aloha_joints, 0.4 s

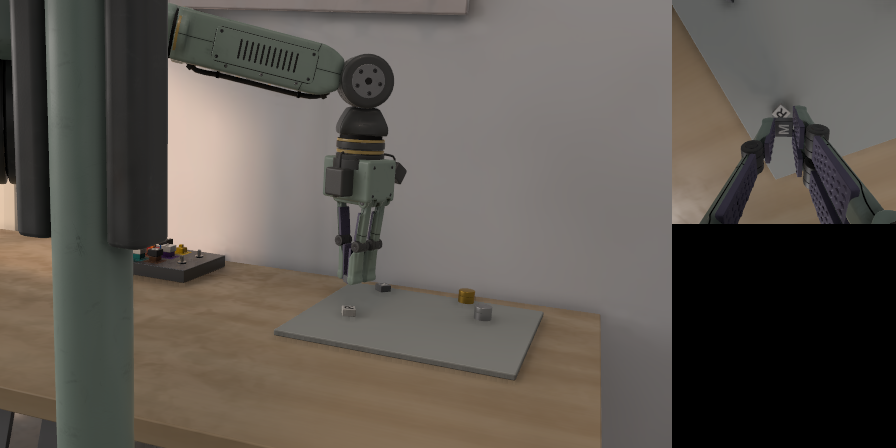R joints -40 106 96 107 75 79 -38, 696 -114 795, -1 -1 -100, -45 -89 1, 17. Torso joints 580. Base. Camera -241 -390 1027, 94 30 -18, 32 -95 6
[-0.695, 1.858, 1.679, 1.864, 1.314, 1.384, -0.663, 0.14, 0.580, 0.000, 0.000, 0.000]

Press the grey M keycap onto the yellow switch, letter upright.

[-0.860, 1.806, 1.671, 1.719, 1.348, 1.442, 0.015, 0.00, 0.580, 0.000, 0.000, 0.000]
